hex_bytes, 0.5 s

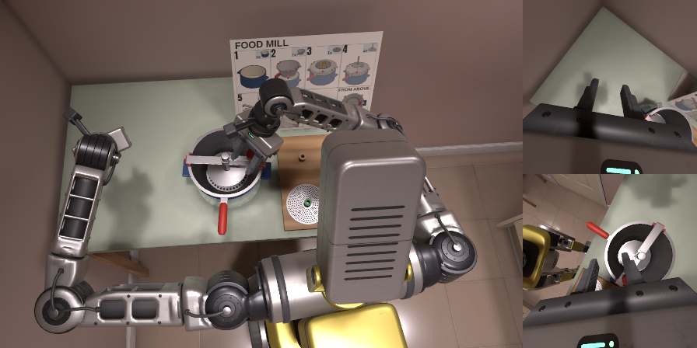R -31 886 355, -34 88 -32, -69 0 73, 42. L -356 878 400, -24 84 49, 89 -1 45, 40. Base. Camera 1149, 1 94 34, 100 -1 0

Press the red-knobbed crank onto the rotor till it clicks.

63AB60AB47F58147F69EC800800800800800800A25800800800
